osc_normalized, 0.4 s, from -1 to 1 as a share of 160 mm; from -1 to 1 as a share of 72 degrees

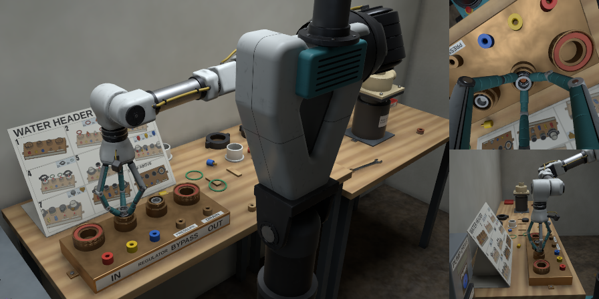R 457 116 98, -1 0 -100, 86 51 -1, 23, tips 0 -19 199, 15 8 199, -15 9 199. Base. Camera -439 560 787, 67 -58 -47, -65 -76 1

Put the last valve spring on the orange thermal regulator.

[0.003, -0.002, 0.005, 0.000, 0.000, 0.000, 0.73, 0.000, -0.037, 0.008, 0.047, 0.028, 0.013, -0.044, 0.029, 0.013, 0.000, 0.000, 0.000]
